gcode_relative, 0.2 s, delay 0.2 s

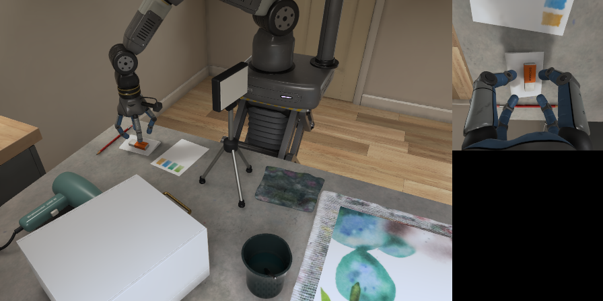R 366 -287 52, 0 0 -100, 73 -68 0, 50, tips 0 -32 123, 32 0 123, 0 32 123, -32 0 123. Camera 1030 334 625, -72 -36 -59, -44 90 -1

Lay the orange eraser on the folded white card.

G91 G1 X-8.2 Y7.7 Z25.7 A0.0 B0.0 C0.0 S50.8
M100 (index) -1.0 0.0 0.1
